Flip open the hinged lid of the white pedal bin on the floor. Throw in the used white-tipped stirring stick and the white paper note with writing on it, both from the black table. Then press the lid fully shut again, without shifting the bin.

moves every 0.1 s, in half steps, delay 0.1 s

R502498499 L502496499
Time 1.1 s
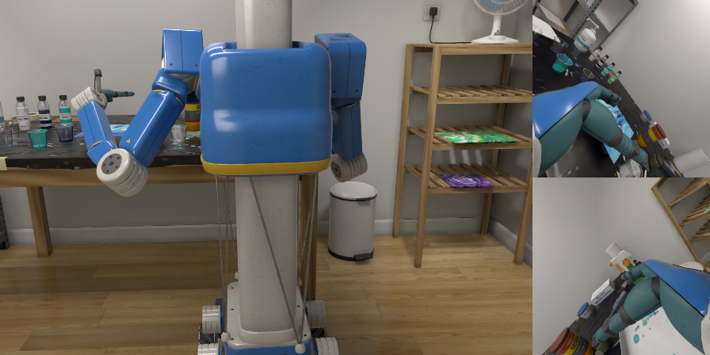C517 R510544708420510559560509580096t515488623i521606624m504606625e568598614 L378545647557503582581486444096t515512623i521394624m504394625e411579532

R520506497496502493500
R547520500490506480500
R569530498487510471500
R576534498485510467500e560482503
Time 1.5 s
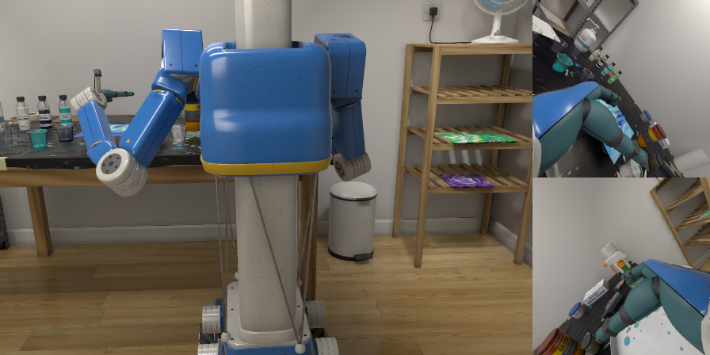C517 R515547708423519560563507578096t515488623i521606624m504606625e571598614 L378545647557503582581485444096t515512623i521394624m504394625e411579532

R578536497482510467500e564480501
R580538493481510465500e563478496
R585542490481512465500e561478489
R588544486481512465500e561478481
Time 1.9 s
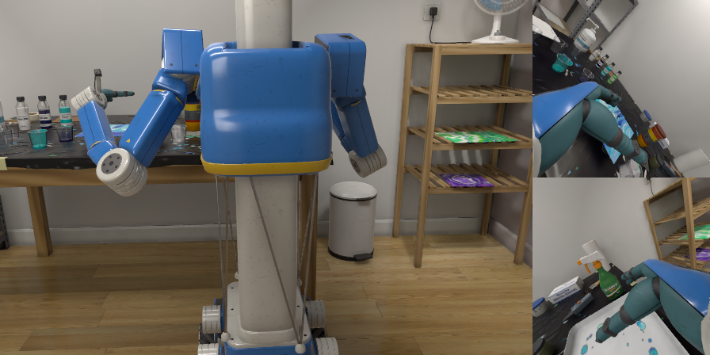C517 R531556708435544562569500573096t515488623i521606624m504606625e583594614 L378545647557503582581486444096t515512623i521394624m504394625e411579532

R588546484481510465500
R591546480481510465500
R592550474481510465500
R593552469481510465500e558474448
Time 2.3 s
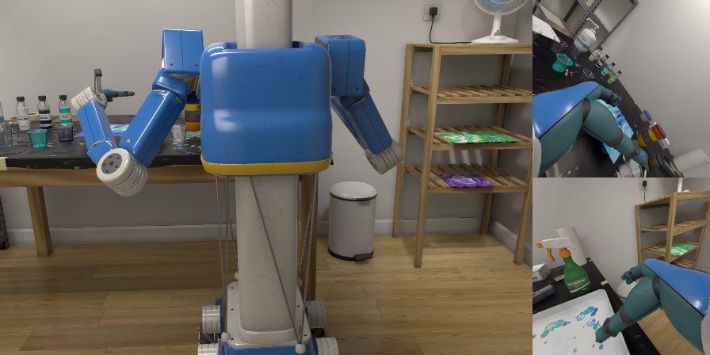C517 R550567704453566559573492568096t515488623i521606624m504606625e595589609 L378545647557503582581486444096t515512623i521394624m504394625e411579532

R592554463482510467500e555472441
R590554459483510468500e550470437
R590556455484508470500
R587556451483506473500
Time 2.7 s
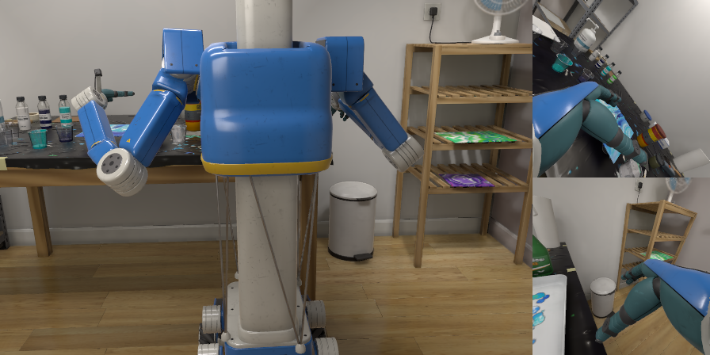C517 R569579696473581552575483564096t515488623i521606624m504606625e606584597 L378545647557503582581486444096t515512623i521394624m504394625e411579532

R583558444484506474500
R580558439485506476500
R575560435488506477500e520464410
R572562433487506480500
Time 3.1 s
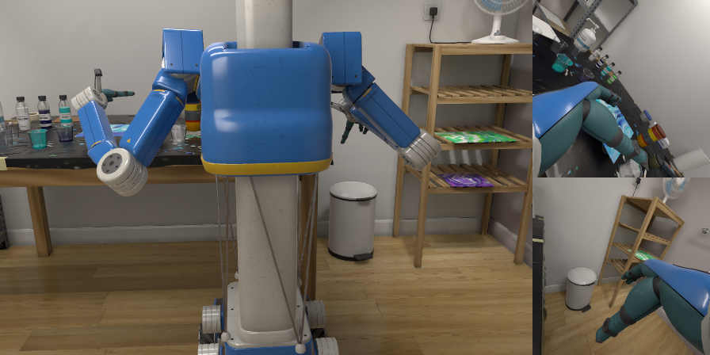C517 R586591685490590543574477564096t515488623i521606624m504606625e612578580 L378545647557503582581486444096t515512623i521394624m504394625e411579532

R568564431489506481500
R563564426490506483500
R558566422491504485500e489464413
R550568420492504486500e485466418
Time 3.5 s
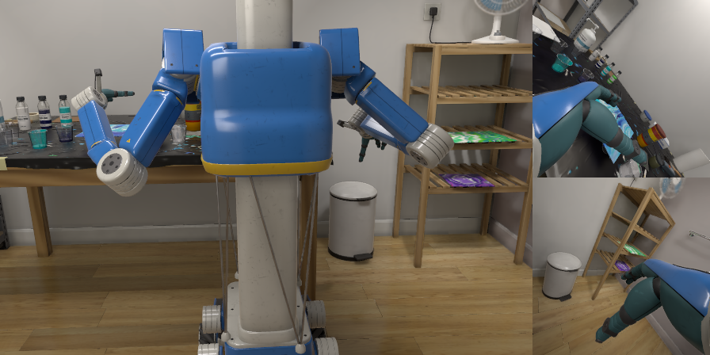C517 R600604670504593537573472563096t515488623i521606624m504606625e613571562 L378545647557503582581486444096t515512623i521394624m504394625e411579532

R546570418492506486500e478470422
R541572417493506488500
R537572414494506490500
R533574412495506491500
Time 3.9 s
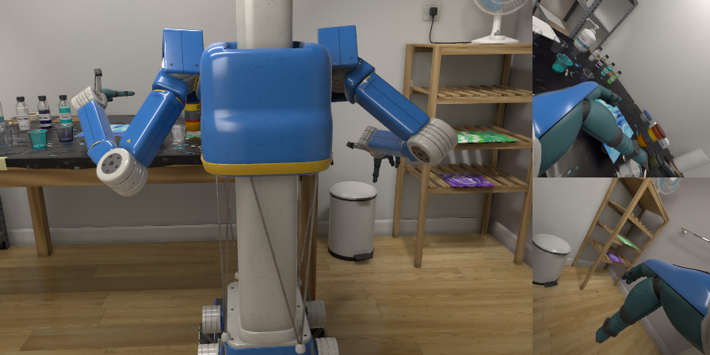C517 R609617656512594532572470562096t515488623i521606624m504606625e609565546 L378545647557503582581486444096t515512623i521394624m504394625e411579532

R528572412495506491500e454486439
R526572412495506491500e453488446
R524574408496506493500e446494451
R520572410498506492500e441500454
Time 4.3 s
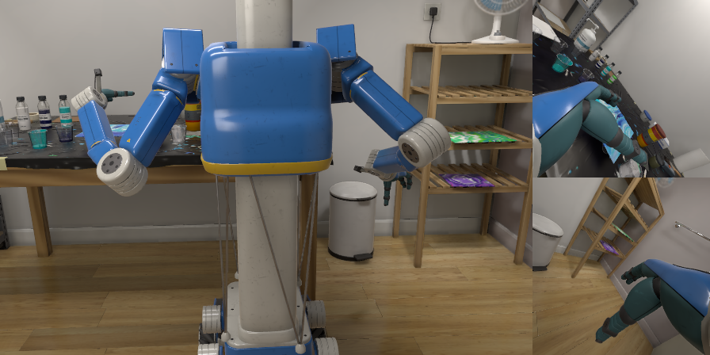C517 R616634636520594528573467560096t515488623i521606624m504606625e599562533 L378545647557503582581486444096t515512623i521394624m504394625e411579532

R518572407498506492500e438502460
R518570407498506492500e437504466
R519572404498508492500e436508471
R518570407498508492500
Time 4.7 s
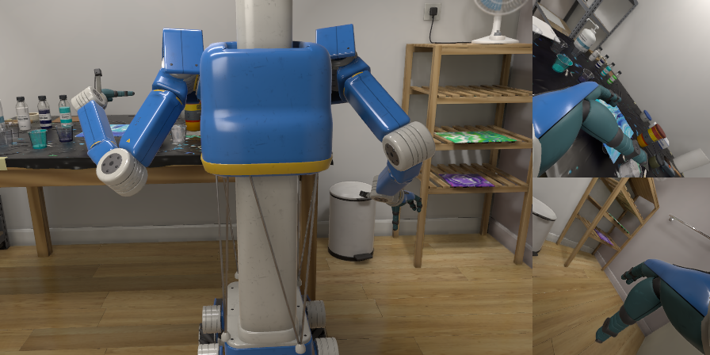C517 R620649617526593525574464557096t515488623i521606624m504606625e587562525 L378545647557503582581486444096t515512623i521394624m504394625e411579532

R518568407496508490500
R519564409496508490500e462514495
R519560411495506489500e479512501
R519554420497506488500
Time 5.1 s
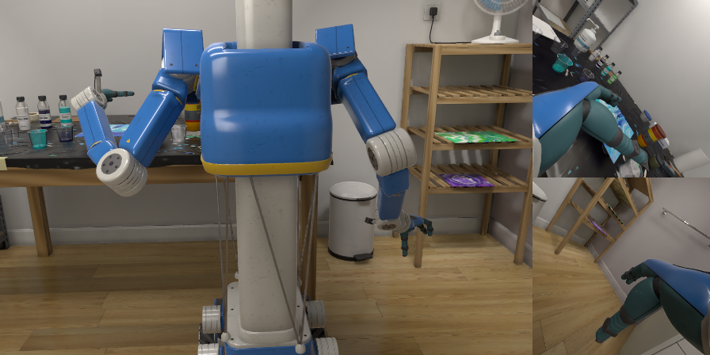C517 R623661600532592522574461554096t515488623i521606624m504606625e576565522 L378545647557503582581486444096t515512623i521394624m504394625e411579532

R515536444
R508516474500502496500
hold
hold
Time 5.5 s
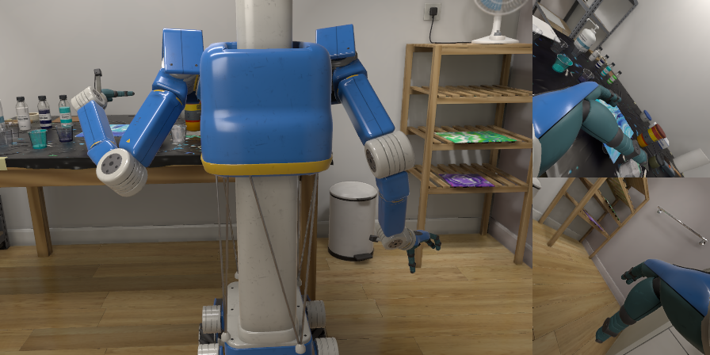C517 R626669588538590520573457553096t515488623i521606624m504606625e575567523 L378545647557503582581486444096t515512623i521394624m504394625e411579532

hold
hold
B500499501
B498494504
B496484511
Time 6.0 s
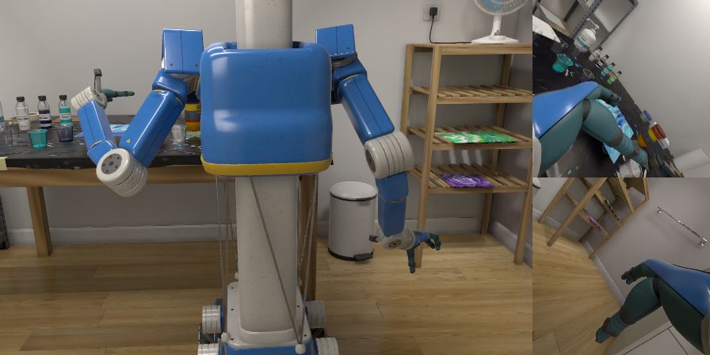C517 R626669588538590520573457553096t515488623i521606624m504606625e575567523 L378545647557503582581486444096t515512623i521394624m504394625e411579532

B493473519
L513492499 B490462526
B487453533
B486445538
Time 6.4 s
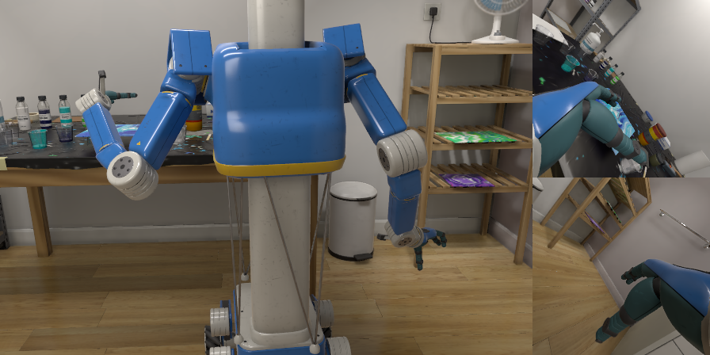C517 R635668593538590522570457557096t515488623i521606624m504606625e588567525 L383545639553503585584485448096t515512623i521394624m504394625e424579525

B485440542
B485437544
B484435546
R500498500 B484435546
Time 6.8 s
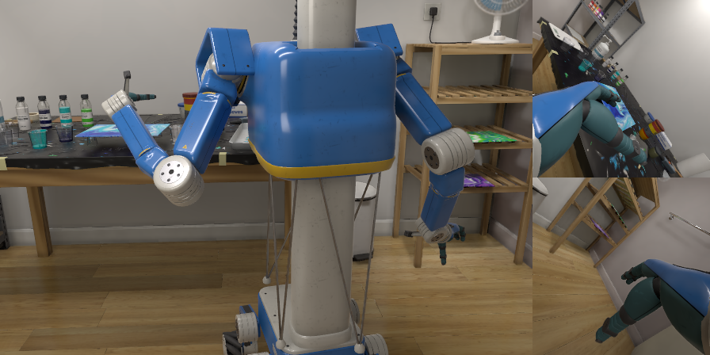C517 R657669605534590526563457565096t515488623i521606624m504606625e618567532 L403545620542503591590486459096t515512623i521394624m504394625e455579512

B484436545
B485440542
B487445539
B489453533
